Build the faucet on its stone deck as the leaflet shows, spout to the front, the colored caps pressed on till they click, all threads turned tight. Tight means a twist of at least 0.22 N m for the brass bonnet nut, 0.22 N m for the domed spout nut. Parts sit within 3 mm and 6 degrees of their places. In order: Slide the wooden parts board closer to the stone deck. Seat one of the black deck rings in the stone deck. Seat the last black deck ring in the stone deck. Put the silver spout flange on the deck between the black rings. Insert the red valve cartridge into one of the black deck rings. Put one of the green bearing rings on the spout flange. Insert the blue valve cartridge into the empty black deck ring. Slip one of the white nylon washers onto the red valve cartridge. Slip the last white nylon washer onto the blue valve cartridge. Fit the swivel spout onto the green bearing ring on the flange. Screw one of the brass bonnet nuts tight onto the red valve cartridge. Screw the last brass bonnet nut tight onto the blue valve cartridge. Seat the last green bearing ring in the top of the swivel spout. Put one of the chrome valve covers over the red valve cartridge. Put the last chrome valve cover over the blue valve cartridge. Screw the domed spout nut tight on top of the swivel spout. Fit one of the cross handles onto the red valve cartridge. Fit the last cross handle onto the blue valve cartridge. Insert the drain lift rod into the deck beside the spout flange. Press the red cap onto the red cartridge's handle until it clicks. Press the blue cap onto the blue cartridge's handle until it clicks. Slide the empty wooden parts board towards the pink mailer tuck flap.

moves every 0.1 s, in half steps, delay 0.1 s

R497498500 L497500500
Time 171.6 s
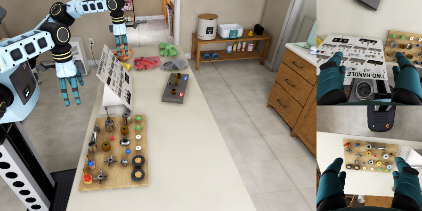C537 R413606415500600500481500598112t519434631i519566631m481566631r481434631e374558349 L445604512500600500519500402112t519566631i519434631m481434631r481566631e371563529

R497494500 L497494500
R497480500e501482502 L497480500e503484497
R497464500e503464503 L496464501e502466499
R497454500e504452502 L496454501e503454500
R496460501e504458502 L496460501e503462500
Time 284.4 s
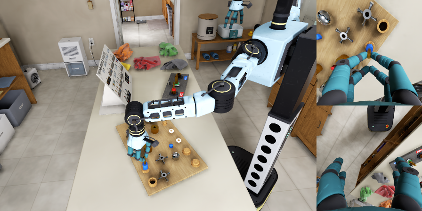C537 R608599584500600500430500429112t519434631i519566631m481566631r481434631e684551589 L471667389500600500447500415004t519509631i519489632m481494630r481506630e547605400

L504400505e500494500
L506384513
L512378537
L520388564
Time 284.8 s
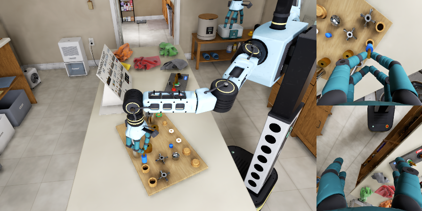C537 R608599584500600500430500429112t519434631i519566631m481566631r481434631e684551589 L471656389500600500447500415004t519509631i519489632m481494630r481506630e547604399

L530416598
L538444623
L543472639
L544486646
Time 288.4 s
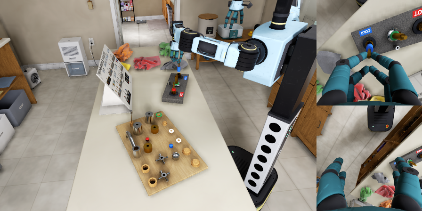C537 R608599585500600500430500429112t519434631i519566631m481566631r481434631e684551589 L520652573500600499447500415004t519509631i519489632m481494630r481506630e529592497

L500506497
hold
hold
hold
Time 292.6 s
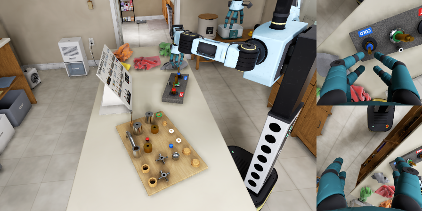C537 R608599585500600500430500429112t519434631i519566631m481566631r481434631e684551589 L521657573500600500447500415020t519518631i519481631m481482631r481518631e529594497

hold
hold
hold
hold
L500498482t500507500i500494501m500494500r500507501
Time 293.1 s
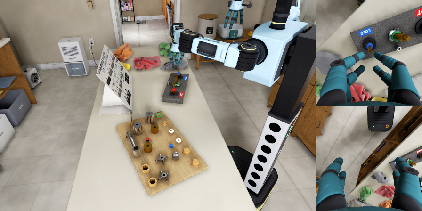C537 R608599585500600500430500429112t519434631i519566631m481566631r481434631e684551589 L520654573500600500447500415020t519518631i519481631m481482631r481518631e529592497

L498496460
L495496423i500495500
L491496390r500503500
L491498364e445486369
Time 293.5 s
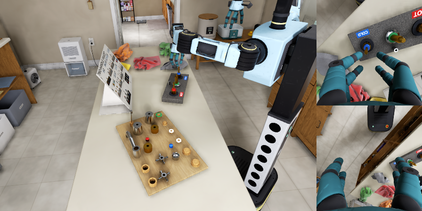C537 R608599585500600500430500429112t519434631i519566631m481566631r481434631e684551589 L520654570500600500447500415030t519524631i519477631m481478631r481523631e526592492

L489498350e453488360
L489500344499502498500e464492355
L491500343e477498355
L491500343e490502354
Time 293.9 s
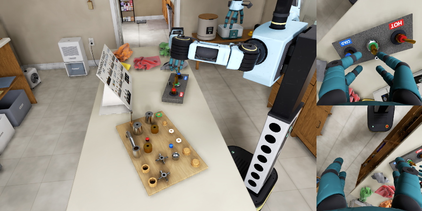C537 R608599584500600500430500429112t519434631i519566631m481566631r481434631e684551589 L518654547499600501447500415033t519525631i519476631m481476631r481524631e518590470

L491500343
L491500343
L491500343
L489500344
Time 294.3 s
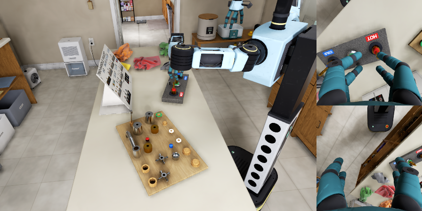C537 R608599584500600500430500429112t519434631i519566631m481566631r481434631e684551589 L517654523499600501446501416033t519525631i519476631m481476631r481524631e517590446

L489500344497502500500
L489500344
L491500343
L491500343
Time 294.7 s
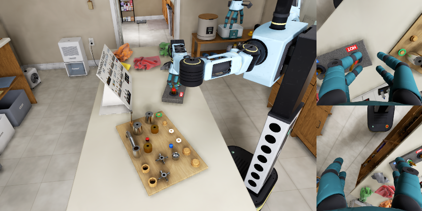C537 R608599584500600500430500429112t519434631i519566631m481566631r481434631e684551589 L515654498499600501446501416033t519525631i519476631m481476631r481524631e525594422

L491500343
L489500344499502498500e616536402
L489500344e623534413
L491500346e623532428
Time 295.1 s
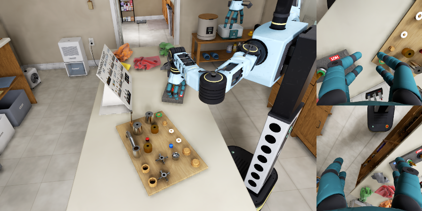C537 R608599584500600500430500429112t519434631i519566631m481566631r481434631e684551589 L513654477499600501445501416033t519525631i519476631m481476631r481524631e542600403

L492500345e620528444
L492504345e613522457
L491514346e608520467
L491542361
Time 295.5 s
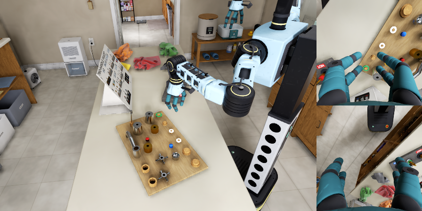C537 R608599584500600500430500429112t519434631i519566631m481566631r481434631e684551589 L511654453500600501445501417033t519525631i519476631m481476631r481524631e562605392

L493568383
L496590417
L500596448e522504498
L501578473e510508499
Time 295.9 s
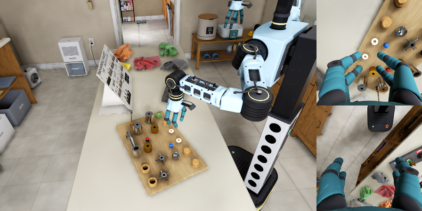C537 R608599584500600500430500429112t519434631i519566631m481566631r481434631e684551589 L510663431501600501445501417033t519525631i519476631m481476631r481524631e574606389

L503554487
L502528496
hold
L503504500
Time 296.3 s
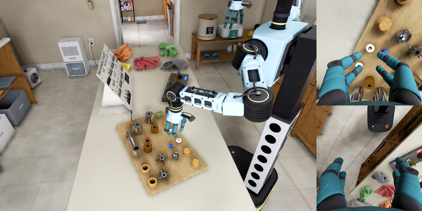C537 R608599584500600500430500429112t519434631i519566631m481566631r481434631e684551589 L509673428501600501445501417033t519525631i519476631m481476631r481524631e575607389

hold
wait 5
L503500503
hold
hold
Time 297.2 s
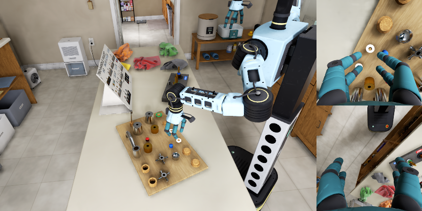C537 R608599584500600500430500429112t519434631i519566631m481566631r481434631e684551589 L510674428500600500445500417033t519525631i519476631m481476631r481524631e575607389

L503498500
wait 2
L502522496500502500500
L502546493
L502558493
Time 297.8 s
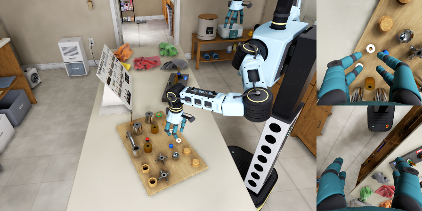C537 R608599584500600500430500429112t519434631i519566631m481566631r481434631e684551589 L510674428500600500445500417033t519525631i519476631m481476631r481524631e575607389

L502554496e490508503
L503534497
L502518499
hold
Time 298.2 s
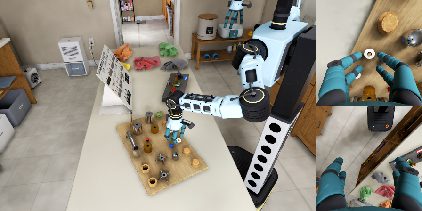C537 R608599584500600500430500429112t519434631i519566631m481566631r481434631e684551589 L509683427501600500444501417033t519525631i519476631m481476631r481524631e573608390

Lt500494500i500505500m500506500r500495500
hold
Lt500494500m500506500r500495500
L503498500t500494500i500505500m500506500r500495500
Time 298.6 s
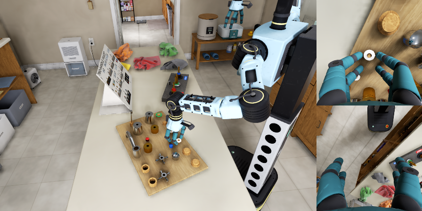C537 R608599584500600500430500429112t519434631i519566631m481566631r481434631e684551589 L510684427500600500444500417028t519522631i519478631m481478631r481523631e573608390

Lt500494500i500505500m500506500r500495500
Lt500499500i500499500m500506500r500495500
Li500500499m500506500r500495500
Lm500506500r500495500
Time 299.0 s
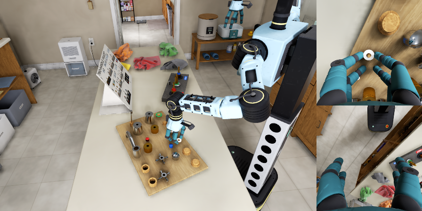C537 R608599584500600500430500429112t519434631i519566631m481566631r481434631e684551589 L510684427500600500444500417020t519517632i519481632m481485631r481517631e573608390

Li500501500m500506500r500495500
Li500500501m500506500r500495500
Lr500495500
Lm500503500r500495500
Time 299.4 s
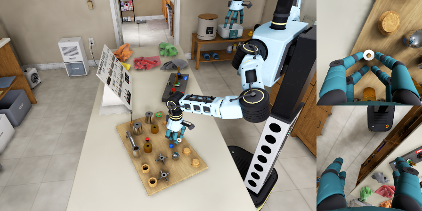C537 R608599584500600500430500429112t519434631i519566631m481566631r481434631e684551589 L510684427500600500444500417022t519518632i519480631m481493632r481511631e573608390

Lt500498499i500502499m500502499
Lt500495498i500507497m500506497r500495497
L503496500t500493497i500511496m500510495r500492495
L503484500t500494498i500510497r500493496
